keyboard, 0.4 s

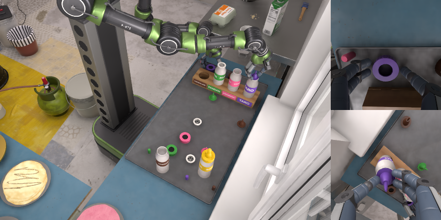R 421 950 937, 0 100 0, -97 0 -24, 24, tips 0 -20 144, 12 20 146, -12 21 146. L 253 1112 1160, -1 100 1, 81 1 -59, 59, tips 0 39 146, 12 -37 146, -12 -37 146. Base. Camera 1137, -1 79 61, 100 1 0

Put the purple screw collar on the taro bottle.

R> a1 r10 s2 z18 thumb 0 -10 1 index 0 9 0 middle 0 9 0 L> x27 thumb 0 -3 0 index 0 5 0 middle 0 5 0
